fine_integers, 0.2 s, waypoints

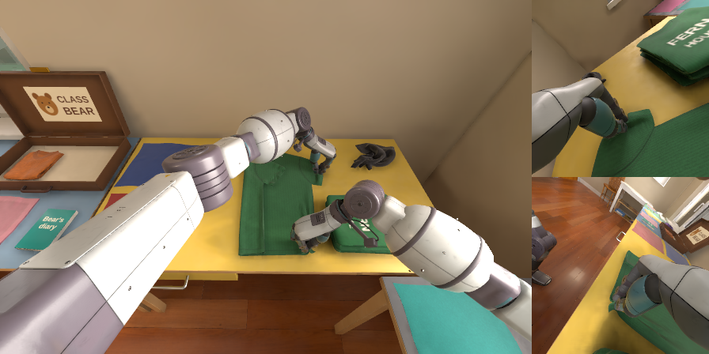R 509 -127 761, 1 0 -100, 0 100 0, 0, tips 20 48 153, 31 61 154, 6 60 152. L 841 -219 762, 0 -1 -100, -1 100 -1, 0, tips 22 -49 154, 30 -66 156, 4 -60 154. Base. Head 0 48. Camera 201 0 1425, 67 0 -74, 0 -100 0
50869,-12659,76118,48,31332,-31,0,1990,4843,15323,3112,6101,15436,623,6024,15236,84059,-21944,76216,-87,31400,-166,0,2184,-4887,15418,3026,-6605,15589,428,-5964,15359,0,0,0,15,8374

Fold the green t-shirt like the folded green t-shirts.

50858,-12618,76168,47,31387,-95,0,2616,8324,13714,2786,3962,14287,676,5320,14820,84050,-21700,76565,-79,31448,-212,0,2627,-8604,13674,2820,-3809,14264,663,-5005,14804,10,3,0,38,8374
